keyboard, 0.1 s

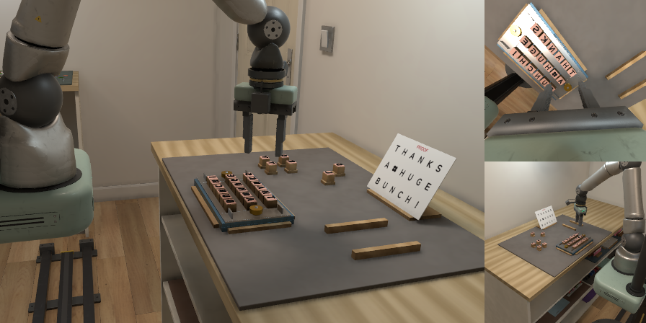R 50 264 900, 0 100 0, 96 0 -29, 50. Base. Camera 411, 1 31 95, 100 -3 0

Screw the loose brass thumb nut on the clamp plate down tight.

> d4 r6 w19 z20
